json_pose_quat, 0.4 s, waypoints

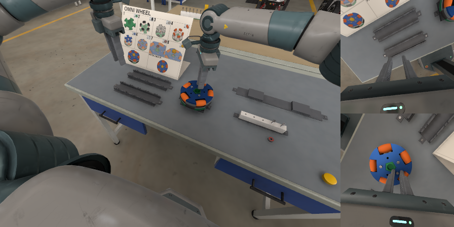R 621 134 94, 0 0 -100, 86 51 0, 17. L 510 475 184, 0 0 -100, -30 -95 0, 35. Base. Camera 122 36 523, 54 27 -80, 45 -89 0
{"right": {"position": [0.621, 0.134, 0.094], "rotation": [0.000, 0.497, 0.868, 0.000], "gripper": 0.017}, "left": {"position": [0.510, 0.475, 0.184], "rotation": [0.002, 0.988, -0.154, 0.001], "gripper": 0.035}, "base": [0.000, 0.000, 0.000]}

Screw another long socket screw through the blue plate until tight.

{"right": {"position": [0.620, 0.135, 0.094], "rotation": [0.002, 0.008, 1.000, 0.002]}, "left": {"position": [0.510, 0.475, 0.183], "rotation": [0.009, 0.988, -0.153, 0.000]}, "base": [-0.001, 0.000, 0.000]}
